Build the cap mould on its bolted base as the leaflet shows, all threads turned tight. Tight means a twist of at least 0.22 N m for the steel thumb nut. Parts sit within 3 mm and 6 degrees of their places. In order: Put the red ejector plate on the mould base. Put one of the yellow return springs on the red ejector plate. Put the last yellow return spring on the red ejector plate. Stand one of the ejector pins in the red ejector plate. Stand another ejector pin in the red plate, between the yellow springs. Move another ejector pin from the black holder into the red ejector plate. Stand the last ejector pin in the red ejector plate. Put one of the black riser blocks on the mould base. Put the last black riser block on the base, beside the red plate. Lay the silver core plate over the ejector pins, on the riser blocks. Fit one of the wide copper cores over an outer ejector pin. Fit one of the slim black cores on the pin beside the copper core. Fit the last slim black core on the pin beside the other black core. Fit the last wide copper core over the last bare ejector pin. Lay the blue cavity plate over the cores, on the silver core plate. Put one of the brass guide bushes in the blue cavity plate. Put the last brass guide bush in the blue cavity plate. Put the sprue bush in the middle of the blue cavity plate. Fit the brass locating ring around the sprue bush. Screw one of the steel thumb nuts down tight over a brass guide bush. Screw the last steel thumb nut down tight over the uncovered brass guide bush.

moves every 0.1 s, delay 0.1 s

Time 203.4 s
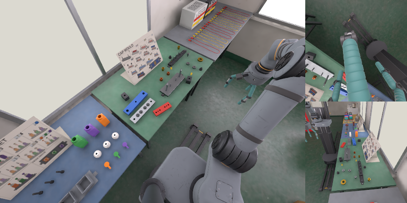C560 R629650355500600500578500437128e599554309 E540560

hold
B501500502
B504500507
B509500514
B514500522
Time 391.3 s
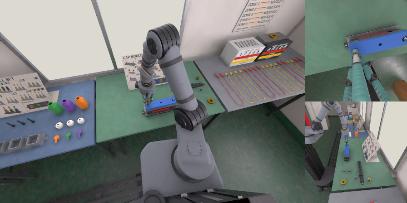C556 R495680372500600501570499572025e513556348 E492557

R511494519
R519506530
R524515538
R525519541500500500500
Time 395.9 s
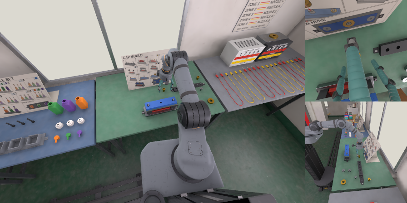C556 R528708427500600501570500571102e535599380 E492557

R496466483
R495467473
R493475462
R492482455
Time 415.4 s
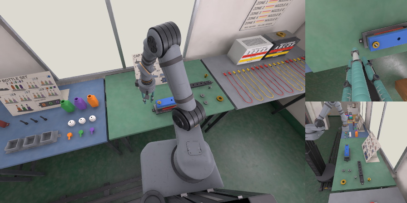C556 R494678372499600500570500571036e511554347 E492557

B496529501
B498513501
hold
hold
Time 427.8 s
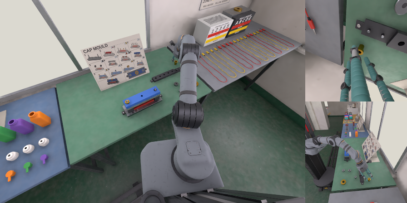C556 R553669474503584555496555416051e546589378 E492557

R500508504
R500506503
R500503502
hold
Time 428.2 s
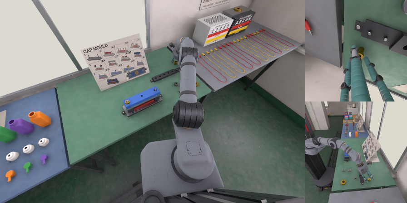C556 R553673476503584554496555416051e546594379 E492557

hold
R500500500500500500478
hold
hold
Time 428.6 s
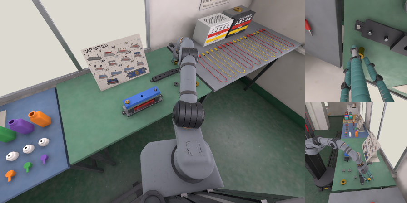C556 R553673476503584555496555416047e546595379 E492557

hold
hold
hold
hold
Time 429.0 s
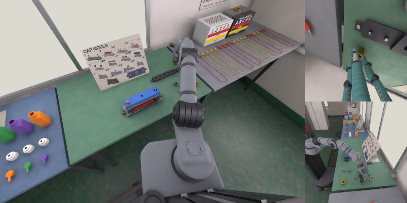C556 R553673476503584555496555416032e546595379 E492557

hold
R500500500500500500506
hold
R500499501
R500495500
R500490499
R499481493500499500500
R497476486500497500500
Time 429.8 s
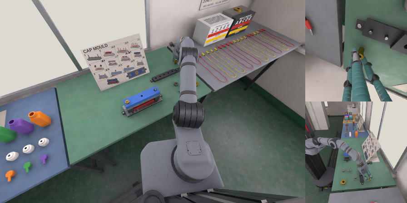C556 R553671476503584555496555416032e546593379 E492557

R495479476500491500500
R494488468499486500500
R495496464499483501500
R494500464499482501500
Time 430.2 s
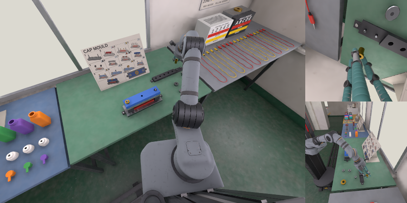C556 R552663467497583555506555417032e548576373 E492557

R494501464499482501500
R493500463499481501500
R493500463499481501500
R493501463499481501500
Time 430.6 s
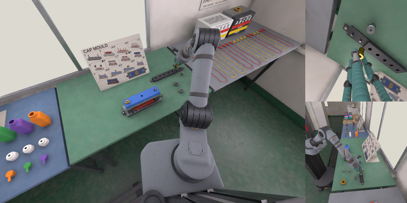C556 R549663451483583552528555421032e556565366 E492557

R493503464499481501500
R493505465500482501500
R495511472500487501500
R497517481499493501500e511506500
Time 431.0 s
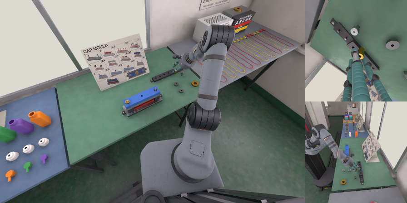C556 R547664435469584546548555432032e564560360 E492557

R498517490499496500500e508509503
R499513496
R500506499500500500500
hold
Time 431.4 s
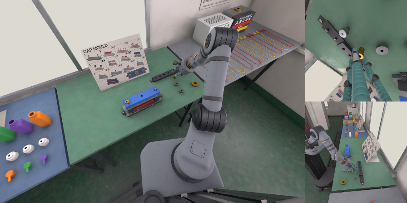C556 R546670429466584543553555435032e567563361 E492557

R500500500
hold
hold
R500502500
R500504500
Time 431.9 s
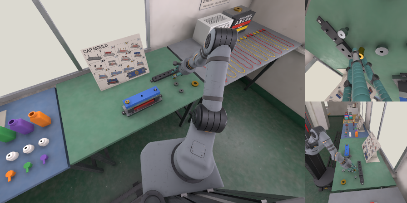C556 R546671429466584543553555435032e567563361 E492557

R500504501
R500503501
R500503500
hold
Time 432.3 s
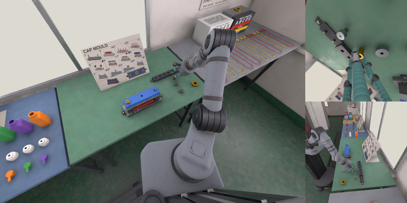C556 R546673430466584543553555435032e567564362 E492557

R499502499
R499503499
R500503500
R500500500
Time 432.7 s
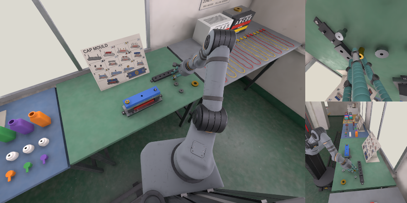C556 R546673430466584543553555435032e567565362 E492557

hold
hold
hold
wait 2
R500500500500500500515
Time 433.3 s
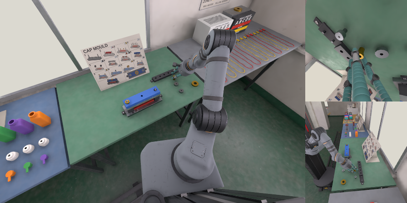C556 R546673429466584543553555435032e567565362 E492557

hold
hold
hold
hold
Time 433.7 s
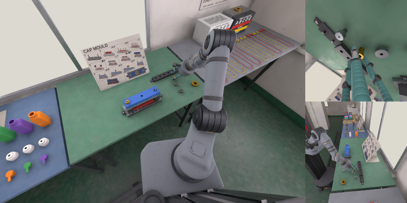C556 R546673429466584543553555435047e567565362 E492557

R500497500
R500493500
R500491500497500499500
R500492500494500496500
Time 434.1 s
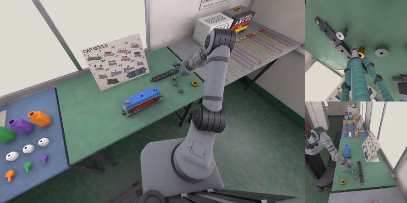C556 R546672429466584543553555435047e567564361 E492557

R499495500492500493500
R500497499490500492500
R501497498489500491500
R502497498488500491500
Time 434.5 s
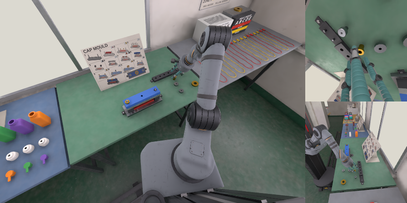C556 R546669429473590533557543430047e561562362 E492557

R502497499488500491500
R503498499488500490500
R502498499489500490500
R501497499489500490500
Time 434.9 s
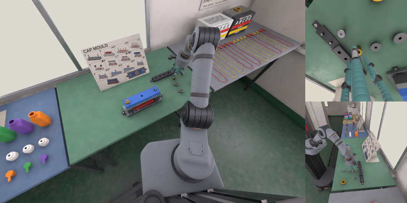C556 R546668429485598517561522424047e553565366 E492557

R502496499490500491500
R501496499491501493500
R501498499494501495500
R500500499498500498500
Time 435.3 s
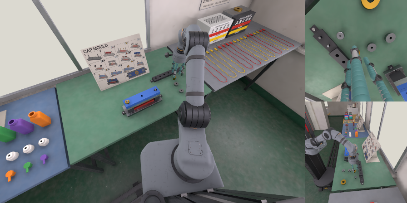C556 R547666428498600502562503422047e547572371 E492557

hold
hold
R500505501500500500494
R499510501
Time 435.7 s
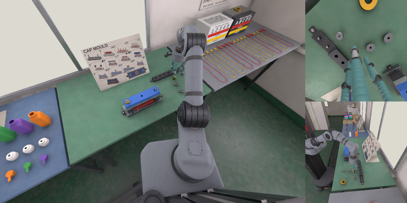C556 R547666428500600500562500422047e546573372 E492557

R498513501
R499514500500499500500
R500511500
R500508500
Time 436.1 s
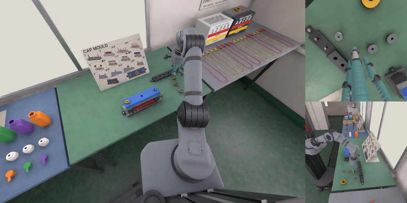C556 R547671428500600500563500422041e546576373 E492557

R500504500
hold
hold
R500500500500500500480
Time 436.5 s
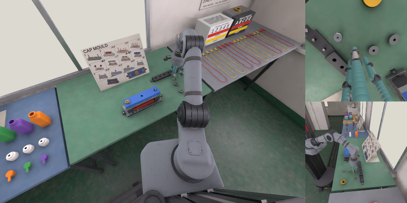C556 R547673428500600500563500422041e546577374 E492557

hold
hold
hold
hold
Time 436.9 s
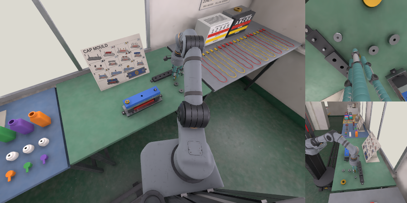C556 R547673428500600500563500422026e546577374 E492557

hold
hold
R500500500500500500494
hold
hold
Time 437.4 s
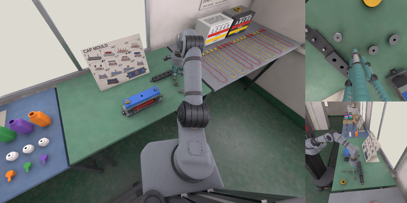C556 R547673428500600500563500422025e546577374 E492557

R500498500
R500495500
R499490499
R495481494
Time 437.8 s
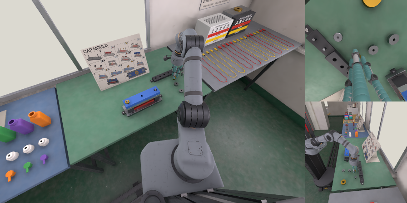C556 R547672428500600500563500422025e546576374 E492557

R488474487
R480473476
R473476467
R470477464
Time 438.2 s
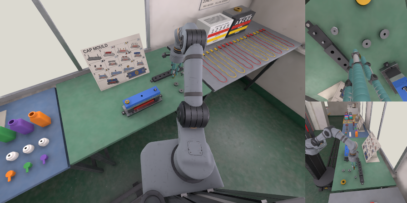C556 R542663422500600501563501422025e543566367 E492557

R469478463
R469478463
R470478463
R470477463
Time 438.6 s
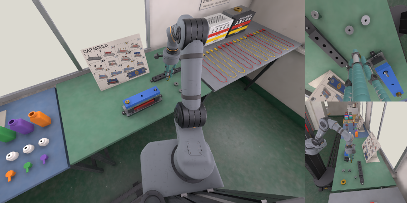C556 R529653406500600501563501422025e536552354 E492557

R470477463
R470478464
R471480466
R475484470
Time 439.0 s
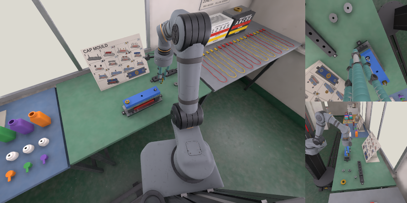C556 R516643390500600501563501422025e530543338 E492557

R480490477
R488499486
R495506494
R499506498
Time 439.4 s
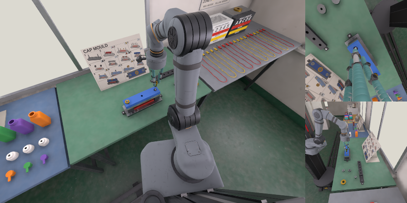C556 R508639380500600500563500422025e527540330 E492557

hold
hold
R500500501
R500502502
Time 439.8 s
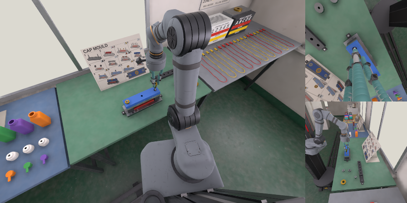C556 R507640379500600500563500422025e527540330 E492557

R500504502
R500504501
R501504500
R501505500
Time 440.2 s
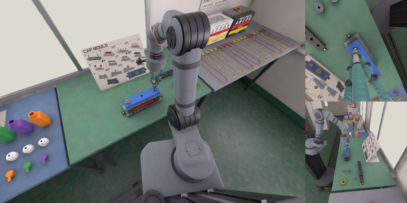C556 R507642380500600500563500422025e526541331 E492557

R500505500
R500505500
R500505500
R500505500
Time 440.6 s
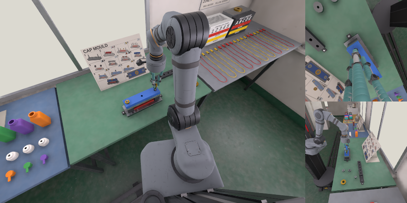C556 R508644380500600500563500422025e526541332 E492557

R500505500
R500505500
R500505500
R500505500
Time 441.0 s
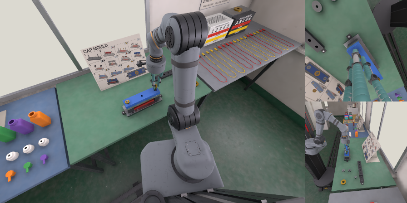C556 R508646380500600500563500422025e526541333 E492557

R500505500
R499505500
R499506501
R499505501
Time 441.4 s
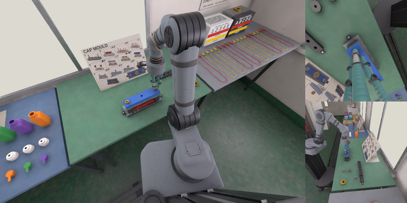C556 R508648380500600500563500422025e525542335 E492557

R499505501
R499505501
R499505501
R499505501
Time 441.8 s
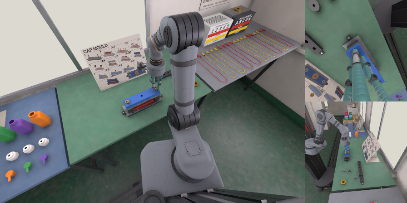C556 R508651380500600500563500422025e525542336 E492557

R499505501
R499505501
R499505501
R499504501
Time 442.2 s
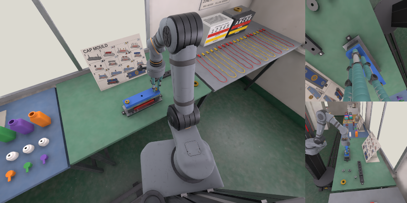C556 R508653380500600500563500422025e524543337 E492557

R499503501
hold
hold
R500500500
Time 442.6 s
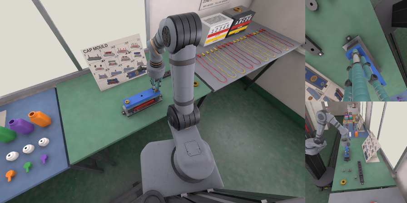C556 R508654380500600500563500422025e524543338 E492557

hold
hold
hold
R499501501500500500510
hold
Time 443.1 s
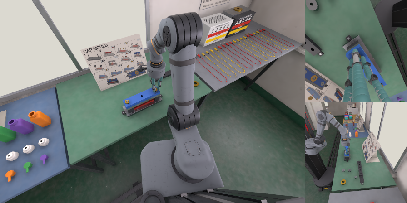C556 R508654380500600500563500422025e524543337 E492557

hold
hold
R500499499
R500495499
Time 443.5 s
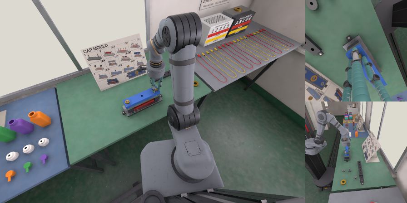C556 R508654380500600500563500422036e524543337 E492557

R500489500
R502481503
R508479509
R519484519
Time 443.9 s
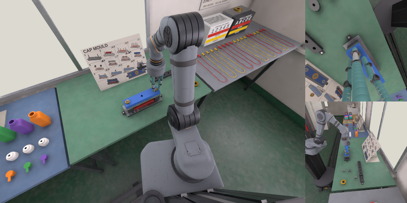C556 R508649380500600500563500422036e525542335 E492557

R528493529500501500500
R533504535
R535511536501500500500
R535513536
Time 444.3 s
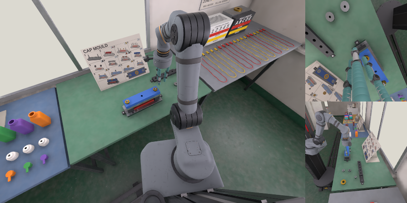C556 R518646392500600500562500422036e531545341 E492557

R535512536502500500500
R535512537
R536512537
R536513537502500499500
